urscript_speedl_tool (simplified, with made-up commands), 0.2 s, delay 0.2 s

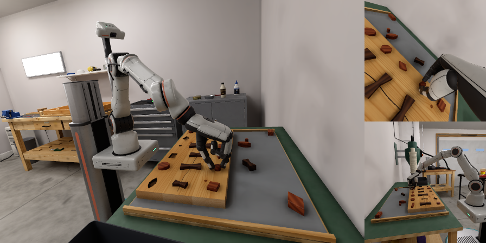R 88 306 571, 4 100 1, 100 -4 -4, 6, tips 21 48 176, 22 86 178, 9 64 89, -14 61 80, -31 59 73. Base. Camera 369, -3 25 97, 99 10 0

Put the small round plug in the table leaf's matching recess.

speedl(in_tool([0.000, 0.000, 0.000, 0.00, 0.00, 0.00]), a=5)
rq_move(243)
set_thumb([0.000, -0.035, 0.010])
set_index([-0.005, 0.036, 0.010])
set_middle([0.000, 0.000, 0.000])
set_ring([0.000, 0.000, 0.000])
set_little([0.000, 0.000, 0.000])
set_base([0.000, 0.000, 0.00])
